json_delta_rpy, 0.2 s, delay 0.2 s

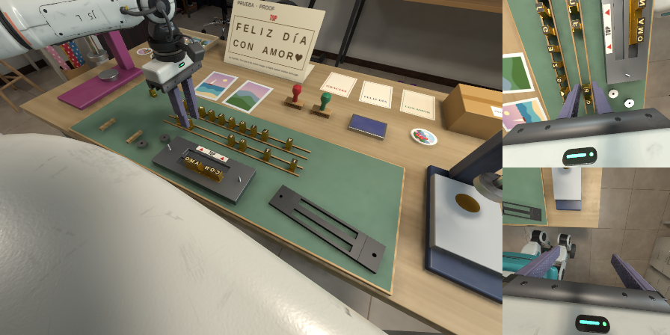R 270 -336 1039, 0 0 -100, 0 -100 0, 128. L 399 438 810, 0 0 -100, -99 -12 0, 30. Base. Head 35 53. Camera 131 43 1178, 49 35 -80, 58 -82 0

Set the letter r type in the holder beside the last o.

{"left": {"position": {"x": -0.1, "y": 0.0, "z": -0.9}, "grip": 0.03}}
